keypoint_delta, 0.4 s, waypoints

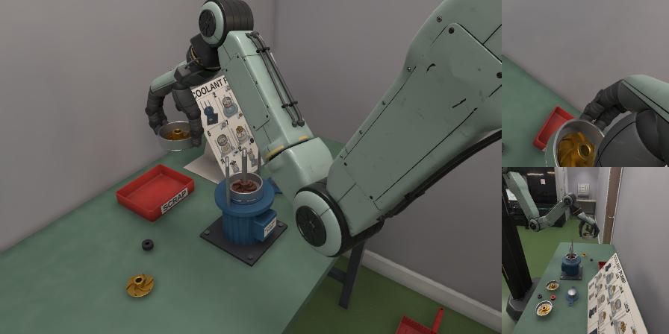R -147 386 669, 1 100 -1, -81 1 58, 77, tips 20 8 149, 31 103 150, 8 103 150, -13 52 67. Camera 678, 1 58 82, 100 -1 0

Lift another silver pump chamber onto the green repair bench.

R370559499486502509510500492t502528498i498485500m500487498r500500500
